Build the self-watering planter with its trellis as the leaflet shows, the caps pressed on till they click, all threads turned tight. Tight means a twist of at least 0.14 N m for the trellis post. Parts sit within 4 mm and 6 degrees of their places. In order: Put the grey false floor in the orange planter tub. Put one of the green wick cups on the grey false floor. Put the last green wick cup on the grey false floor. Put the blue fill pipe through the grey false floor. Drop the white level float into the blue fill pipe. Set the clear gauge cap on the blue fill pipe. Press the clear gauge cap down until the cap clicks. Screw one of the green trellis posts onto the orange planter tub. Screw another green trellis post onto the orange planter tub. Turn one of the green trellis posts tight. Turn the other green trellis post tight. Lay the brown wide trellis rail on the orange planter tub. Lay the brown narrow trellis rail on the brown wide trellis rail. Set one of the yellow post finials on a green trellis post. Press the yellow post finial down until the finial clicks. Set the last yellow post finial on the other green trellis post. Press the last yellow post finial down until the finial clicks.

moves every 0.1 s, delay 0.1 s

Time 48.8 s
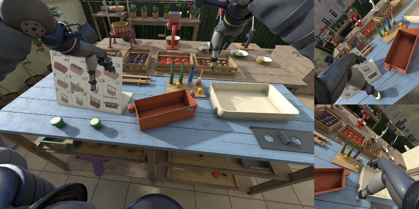C545 R554547359500600500530500595096t515488623i521606624m504606625r487607622l472604602e602531285 L455557344500600500470500404096t515512623i521394624m504394625r487393622l472396602e381549301 E516546

hold
E491499
E469497
E437495
E404492
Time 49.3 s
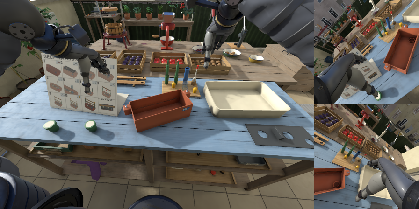C545 R545547362500600500523500597096t515488623i521606624m504606625r487607622l472604602e598531293 L447557340500600500477500403096t515512623i521394624m504394625r487393622l472396602e376549292 E512546

E378489
E363488
E360488
E370489
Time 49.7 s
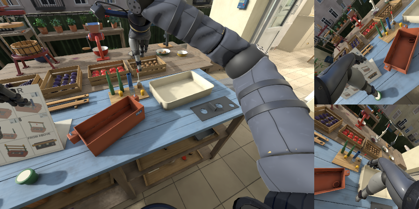C542 R473548366500600500471500596096t515488623i521606624m504606625r487607622l472604602e554532333 L400558298500600500529500404096t515512623i521394624m504394625r487393622l472396602e363550220 E482543

E393490
E426493
hold
hold
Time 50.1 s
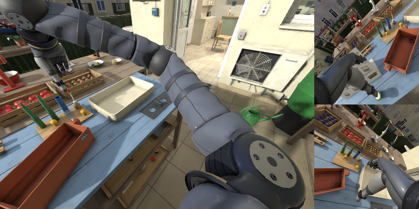C540 R417548341500600500432500574096t515488623i521606624m504606625r487607622l472604602e505533345 L380559247500600500568500427096t515512623i521394624m504394625r487393622l472396602e381551161 E456541

hold
hold
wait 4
Ri501500500r500494501l500499500
Ri502500500m501500500r500467498l502482507
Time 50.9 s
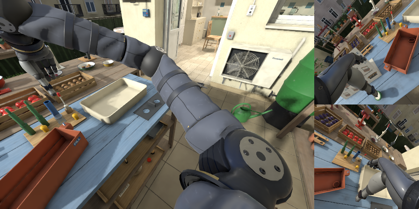C540 R413549338500600500430500571096t515488623i521606624m504606625r487606622l472604602e501533345 L380559243500600500570500429096t515512623i521394624m504394625r487393622l472396602e383551157 E454540

Rm502500500r502439474l505451500
Rm502500500r502446453l507438474
Ri501500500r504472453l505458452
Rl503486463
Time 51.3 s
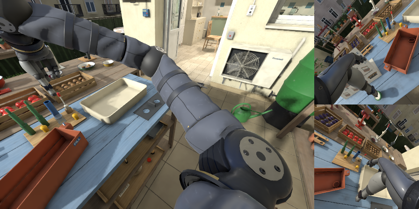C540 R413549338500600500430500571096t515488623i523606624m506606625r490542585l478543590e501533345 L380559243500600500570500429096t515512623i521394624m504394625r487393622l472396602e383551157 E454540

Rl500502483
Rl500501496
Rr500500498l500501497
R499501499499500501500r500501496l501500498
R498502497497500502500r500500498
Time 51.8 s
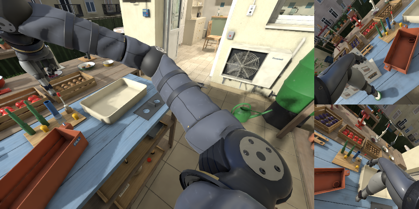C540 R413549338500600500430500571096t515488623i524605624m506606625r490540569l478539561e501533345 L380559243500600500570500429096t515512623i521394624m504394625r487393622l472396602e383551157 E454540

R497503494494499503500r500500498e501500501
R495504491492499504500e503501502
R494504489490499505500e504504503
R493505486487500506500e504505503
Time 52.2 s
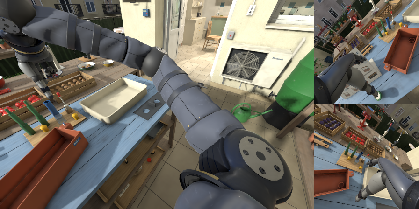C540 R412550335495600492429502571096t515488623i524605624m506606625r490540566l479539560e502534346 L380559243500600500570500429096t515512623i521394624m504394625r487393622l472396602e383551157 E454540

R492504484484500507500e505507504
R491503481481500508500e507508505
R491501478477501509500e507507505
R491498476474502509500e508508505
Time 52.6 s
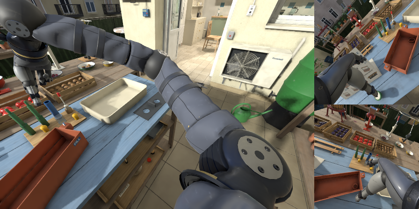C540 R407552327485594469428511569096t515488623i524605624m506606625r490540566l479539560e504537347 L380559243500600500570500429096t515512623i521394624m504394625r487393622l472396602e383551157 E454540

R492494476471503509500e510509506
R493490476468504509500e509511506
R494485478465506509500e510510506
R494479481461507508500e512511506
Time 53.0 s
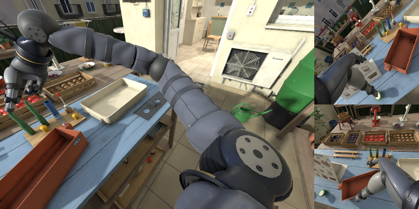C540 R403548315470569434428530563096t515488623i524605624m506606625r490540566l479539560e507541350 L380559243500600500570500429096t515512623i521394624m504394625r487393622l472396602e383551157 E454540

R495474486458508507500e512512506
R497469494455509505500e514511506
R498466503452510504500e515514506
R498464513449511503500e514515505
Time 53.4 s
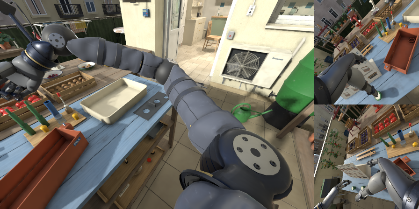C540 R400535308455514412430556544096t515488623i524605624m506606625r490540566l479539560e513545352 L380559243500600500570500429096t515512623i521394624m504394625r487393622l472396602e383551157 E454540

R499465525447512502500e516513505
R500469538445513501500e516513504
R502475550442513500500e517513505
R504485561440513499500
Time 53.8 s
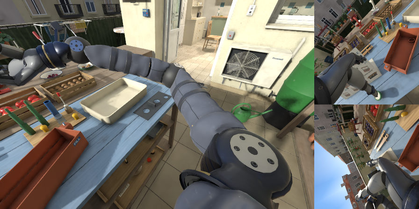C540 R399517319441447439432573503096t515488623i524605624m506606625r490540566l479539560e520550354 L380559243500600500570500429096t515512623i521394624m504394625r487393622l472396602e383551157 E454540

R507496570439514498500
R511511576439516498500
R515526579438517498500
R520541578438519499500
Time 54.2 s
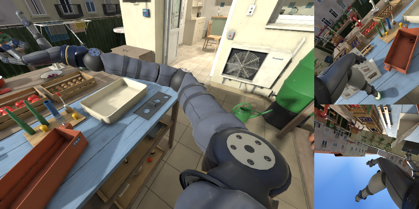C540 R402514352435426518427553456096t515488623i524605624m506606625r490540566l479539560e528556356 L380559243500600500570500429096t515512623i521394624m504394625r487393622l472396602e383551157 E454540

R526557573438521499500
R533570565438523499500
R541578555439525500500
R548583542441528501500e519508499
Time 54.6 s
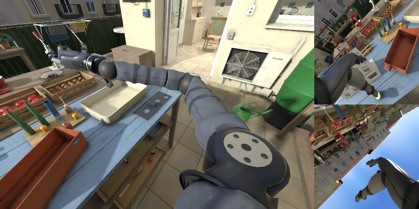C540 R415540387454480586411504454096t515488623i524605624m506606625r490540566l479539560e537560356 L380559243500600500570500429096t515512623i521394624m504394625r487393622l472396602e383551157 E454540

R553584530443532502500e518503499
R555575519448534504500e515501499
R553563510455535506500e513500499
R548549505462536507500e511499499
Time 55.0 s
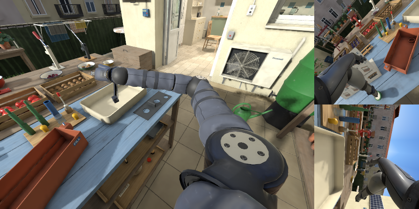C540 R440579401494557582403479508096t515488623i524605624m506606625r490540566l479539560e545563355 L380559243500600500570500429096t515512623i521394624m504394625r487393622l472396602e383551157 E454540

R543537503469536508500e508498499
R538529502476535509500e508498499
R534523502481534509500e505496500
R531517504484534509500e504496500
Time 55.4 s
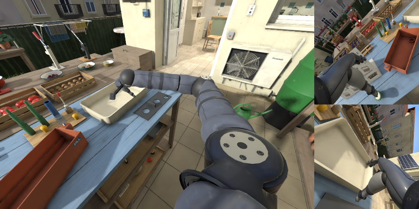C540 R460599401517590541426484566096t515488623i524605624m506606625r490540566l479539560e550563354 L380559243500600500570500429096t515512623i521394624m504394625r487393622l472396602e383551157 E454540

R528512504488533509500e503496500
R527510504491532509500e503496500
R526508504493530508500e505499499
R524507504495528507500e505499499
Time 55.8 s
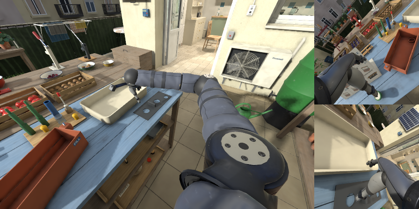C540 R473605401516598513470493595096t515488623i524605624m506606625r490540566l479539560e553561354 L380559243500600500570500429096t515512623i521394624m504394625r487393622l472396602e383551157 E454540

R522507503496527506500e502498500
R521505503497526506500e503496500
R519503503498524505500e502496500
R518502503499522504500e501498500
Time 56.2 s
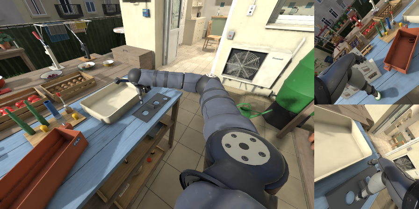C540 R483609402508600501512498599096t515488623i524605624m506606625r490540566l479539560e555560354 L380559243500600500570499429096t515512623i521394624m504394625r487393622l472396602e383551157 E454540

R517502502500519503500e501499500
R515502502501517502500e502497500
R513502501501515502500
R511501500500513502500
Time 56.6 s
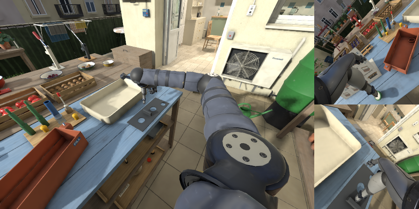C540 R491610403503600499541500591096t515488623i524605624m506606625r490540566l479539560e556559354 L380559243500600500570500429096t515512623i521394624m504394625r487393622l472396602e383551157 E454540

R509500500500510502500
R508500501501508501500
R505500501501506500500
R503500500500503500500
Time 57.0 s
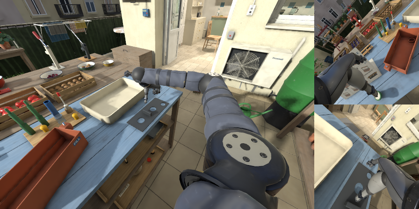C540 R495610403500600500556500583096t515488623i524605624m506606625r490540566l479539560e557559353 L380559243500600500570500429096t515512623i521394624m504394625r487393622l472396602e383551157 E454540

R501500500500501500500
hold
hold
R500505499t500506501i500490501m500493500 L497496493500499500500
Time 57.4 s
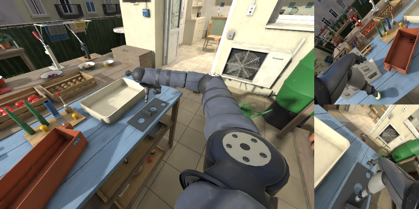C540 R496610403500600500559500581096t515488623i524605624m506606625r490540566l479539560e557559353 L380559243500600500570500429096t515512623i521394624m504394625r487393622l472396602e383551157 E454540

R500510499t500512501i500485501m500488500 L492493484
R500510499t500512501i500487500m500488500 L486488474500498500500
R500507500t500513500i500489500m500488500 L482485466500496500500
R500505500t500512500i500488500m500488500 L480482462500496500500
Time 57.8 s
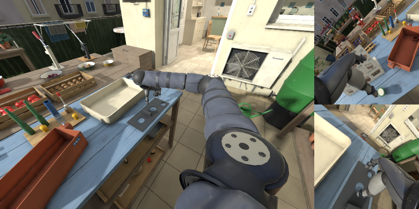C540 R496613403500600500559500581077t515500624i524590625m506594625r490540566l479539560e557561353 L375555235500600500572500431096t515512623i521394624m504394625r487393622l472396602e386550152 E454540

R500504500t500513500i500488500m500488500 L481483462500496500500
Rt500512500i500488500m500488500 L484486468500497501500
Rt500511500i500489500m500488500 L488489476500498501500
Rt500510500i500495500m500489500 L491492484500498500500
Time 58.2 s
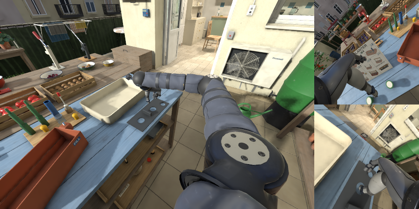C540 R496615403500600500559500581046t515516624i524574625m506578625r490540566l479539560e556561353 L367548220500600500576500435096t515512623i521394624m504394625r487393622l472396602e393549142 E454540

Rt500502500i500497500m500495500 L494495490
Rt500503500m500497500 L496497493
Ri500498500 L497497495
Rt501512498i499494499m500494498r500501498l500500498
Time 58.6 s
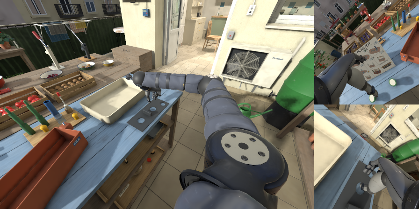C540 R496615403500600500559500581033t515522624i524570625m506570625r490540566l479539560e556561353 L364546215500600500577500436096t515512623i521394624m504394625r487393622l472396602e395549139 E454540

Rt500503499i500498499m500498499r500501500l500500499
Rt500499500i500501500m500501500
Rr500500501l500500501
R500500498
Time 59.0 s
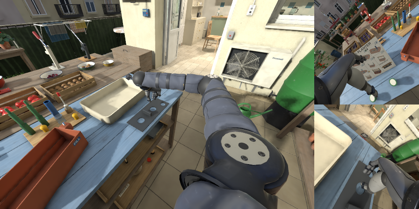C540 R496615403500600500559500581027t515526624i523568625m506568625r490541566l479539559e556561353 L364545215500600500577500436096t515512623i521394624m504394625r488393622l472396602e395549139 E454540

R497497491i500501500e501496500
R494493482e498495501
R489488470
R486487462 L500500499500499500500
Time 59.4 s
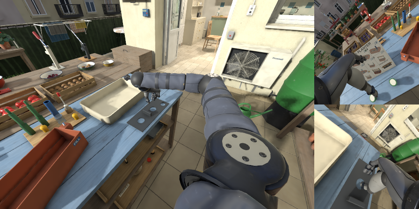C540 R494613397500600500559500581030t515524624i523569625m506569625r490540566l478539560e556560353 L364546215500600500577500436096t515512623i521394624m504394625r487393622l472396602e395549139 E454540

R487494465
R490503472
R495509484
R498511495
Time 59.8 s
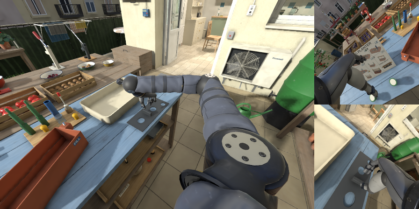C540 R488611383500600500559500581030t515524624i523569625m506569625r490540566l478539560e554561354 L364545215500600500577500437096t515512623i521394624m504394625r487393622l472396602e395549139 E454540

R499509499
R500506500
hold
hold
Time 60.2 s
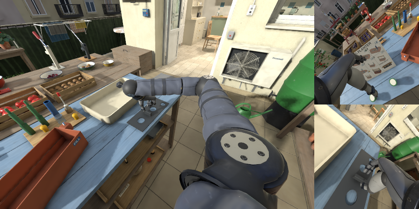C540 R488615383500600500559500581030t515524624i523569625m506569625r490540566l478539560e553562354 L364545215500600500577500437096t515512623i521394624m504394625r487393622l472396602e395549139 E454540

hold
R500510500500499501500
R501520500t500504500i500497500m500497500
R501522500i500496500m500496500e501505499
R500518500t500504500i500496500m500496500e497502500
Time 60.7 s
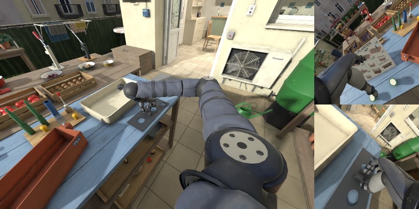C540 R488619383499600500558500582028t515525624i523569625m506569625r490540566l478539560e554564354 L364545215500600500577500437096t515512623i521394624m504394625r487393622l472396602e395549139 E454540

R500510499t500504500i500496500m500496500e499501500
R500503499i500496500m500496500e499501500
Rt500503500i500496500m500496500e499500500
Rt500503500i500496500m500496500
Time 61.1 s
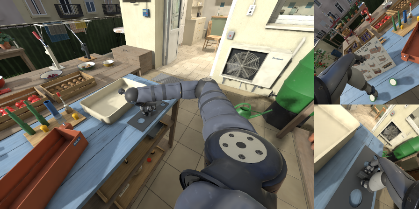C540 R488624383499600500558500582018t515530624i523563625m506563625r490540566l478539560e553565353 L364546215500600500577500437096t515512623i521394624m504394625r487393622l472396602e395549139 E454540

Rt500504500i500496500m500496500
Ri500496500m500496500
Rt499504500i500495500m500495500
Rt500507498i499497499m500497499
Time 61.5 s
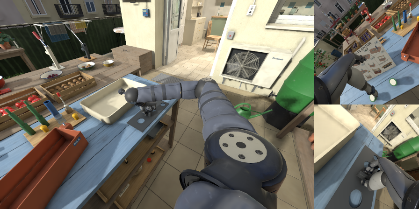C540 R488625383499600500558500582010t515533624i524559625m506559625r490540566l478539560e553565353 L364546215500600500577500437096t515512623i521394624m504394625r487393622l472396602e395549139 E454540

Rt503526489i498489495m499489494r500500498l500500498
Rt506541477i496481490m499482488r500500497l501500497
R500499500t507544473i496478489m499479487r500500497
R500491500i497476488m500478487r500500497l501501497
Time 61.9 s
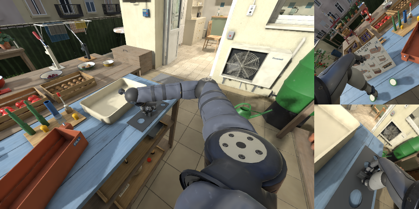C540 R488625383499600500558500582006t515536624i522557625m505557625r490540564l479539558e553565353 L364546215500600500577500437096t515512623i521394624m504394625r487393622l472396602e395549139 E454540

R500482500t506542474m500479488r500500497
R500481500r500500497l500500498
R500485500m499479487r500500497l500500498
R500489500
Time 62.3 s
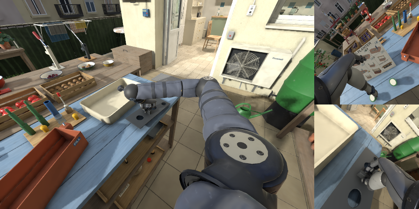C540 R488619383499600500558500582005t517537623i524558625m506557625r490540561l479540555e554563354 L364546215500600500577500437096t515512623i521394624m504394625r487393622l472396602e395549139 E454540

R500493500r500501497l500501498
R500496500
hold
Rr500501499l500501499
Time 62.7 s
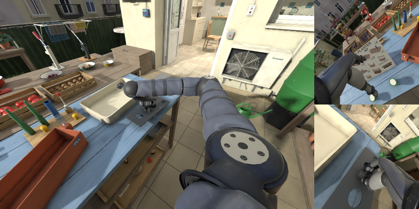C540 R488616383499600500558501582005t517537623i524558625m507557625r490541557l478541552e554562354 L364546215500600500577500437096t515512623i521394624m504394625r487393622l472396602e395549139 E454540

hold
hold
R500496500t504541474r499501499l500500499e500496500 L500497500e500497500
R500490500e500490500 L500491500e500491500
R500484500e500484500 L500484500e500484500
